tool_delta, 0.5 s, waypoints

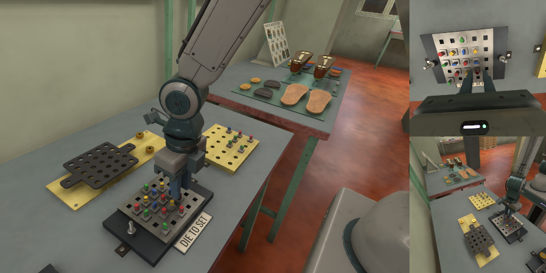R -19 378 358, 0 100 0, 54 0 84, 22. Base. Camera 448, 5 55 83, 100 -9 0

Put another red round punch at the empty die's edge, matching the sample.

R504590481500500500500 B500500500
